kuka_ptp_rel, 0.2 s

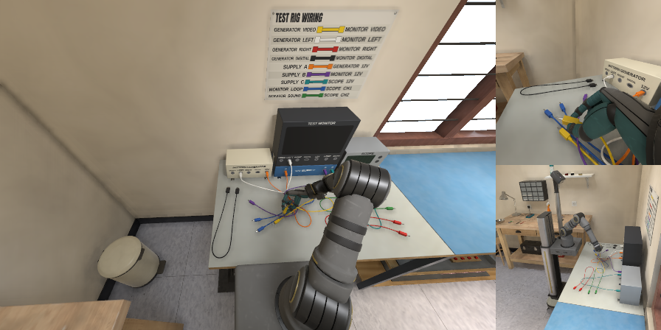R joints 30 41 0 103 -134 -78 90, 380 -27 83, -52 47 -71, 67 74 0, 1, tips 12 28 104, 15 47 105, 6 36 60. Torso joints 563. Base. Head -3 45. Camera 21 154 718, 71 -4 -71, -5 -100 0

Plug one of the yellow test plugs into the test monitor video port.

PTP_REL {A1 1.34, A2 -4.42, A3 -0.81, A4 4.89, A5 8.31, A6 4.97, A7 3.82}
GRIP(0.0)
SET_middle({middle_x 0.0, middle_y 0.1, middle_z -1.7})
